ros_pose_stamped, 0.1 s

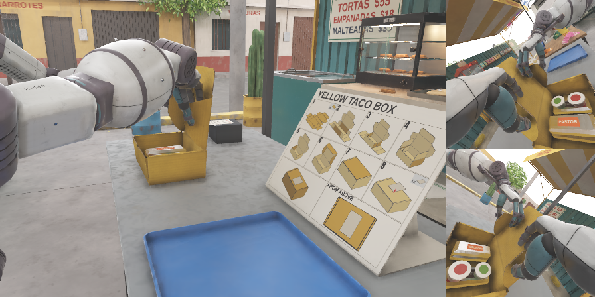R 723 -87 196, 28 36 -89, 40 80 45, 53, tips 21 20 153, 30 92 155, 6 93 154. L 722 89 194, 29 -34 -89, -44 78 -44, 57, tips 21 -15 154, 29 -93 155, 6 -92 155. Base. Camera 464 -1042 374, 33 90 -28, 94 -35 0
right_pose: {position: {x: 0.7232, y: -0.0867, z: 0.1961}, orientation: {x: 0.234, y: 0.943, z: 0.216, w: 0.096}}
right_gripper: {position: 0.0528}
right_thumb: {thumb_x: 0.0215, thumb_y: 0.0196, thumb_z: 0.1535}
right_index: {index_x: 0.0300, index_y: 0.0925, index_z: 0.1546}
right_middle: {middle_x: 0.0059, middle_y: 0.0931, middle_z: 0.1545}
left_pose: {position: {x: 0.7218, y: 0.0886, z: 0.1937}, orientation: {x: -0.257, y: 0.939, z: -0.208, w: 0.099}}
left_gripper: {position: 0.0569}
left_thumb: {thumb_x: 0.0213, thumb_y: -0.0152, thumb_z: 0.1538}
left_index: {index_x: 0.0295, index_y: -0.0926, index_z: 0.1547}
left_middle: {middle_x: 0.0058, middle_y: -0.0923, middle_z: 0.1546}
base: {forward: 0.0000, left: 0.0000, turn_left: 0.000}

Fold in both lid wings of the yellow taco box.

right_pose: {position: {x: 0.7204, y: -0.0857, z: 0.1973}, orientation: {x: 0.236, y: 0.942, z: 0.218, w: 0.097}}
right_gripper: {position: 0.0545}
right_thumb: {thumb_x: 0.0218, thumb_y: 0.0182, thumb_z: 0.1531}
right_index: {index_x: 0.0300, index_y: 0.0929, index_z: 0.1547}
right_middle: {middle_x: 0.0059, middle_y: 0.0935, middle_z: 0.1546}
left_pose: {position: {x: 0.7192, y: 0.0874, z: 0.1957}, orientation: {x: -0.257, y: 0.938, z: -0.209, w: 0.101}}
left_gripper: {position: 0.0599}
left_thumb: {thumb_x: 0.0213, thumb_y: -0.0132, thumb_z: 0.1538}
left_index: {index_x: 0.0295, index_y: -0.0935, index_z: 0.1547}
left_middle: {middle_x: 0.0058, middle_y: -0.0927, middle_z: 0.1546}
base: {forward: -0.0010, left: 0.0001, turn_left: 0.000}
